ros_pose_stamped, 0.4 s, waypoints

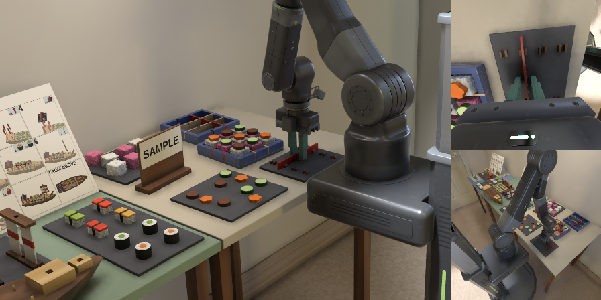R 360 -101 24, 0 0 -100, -100 2 0, 21. Base. Camera -763 1358 800, 64 -67 -38, -74 -67 -6
pose: {position: {x: 0.3602, y: -0.1012, z: 0.0244}, orientation: {x: 0.699, y: -0.715, z: -0.002, w: 0.001}}
gripper: {position: 0.0208}
base: {forward: 0.0000, left: 0.0000, turn_left: 0.000}

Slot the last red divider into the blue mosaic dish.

pose: {position: {x: 0.3601, y: -0.1014, z: 0.0246}, orientation: {x: 0.699, y: -0.716, z: 0.000, w: -0.002}}
gripper: {position: 0.0000}
